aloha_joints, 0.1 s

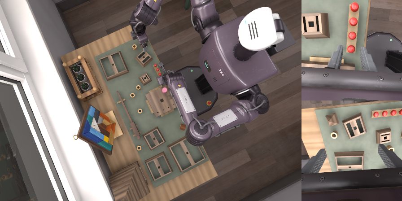R joints -5 128 10 124 -69 32 136, 376 -349 263, 0 0 -100, 0 100 0, 110. L joints 103 2 -113 110 -45 -1 107, 325 -138 100, 0 -34 -94, -100 0 0, 36. Torso joints 686. Base. Camera 520 84 1191, -5 -11 -99, -90 44 0
[1.800, 0.034, -1.971, 1.913, -0.789, -0.015, 1.862, 0.32, -0.086, 2.237, 0.175, 2.170, -1.200, 0.567, 2.371, 1.00, 0.686, 0.000, 0.000, 0.000]

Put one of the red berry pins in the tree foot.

[1.783, 0.027, -1.984, 1.902, -0.781, -0.028, 1.851, 0.32, -0.086, 2.238, 0.176, 2.170, -1.200, 0.567, 2.371, 1.00, 0.686, 0.000, 0.000, 0.000]
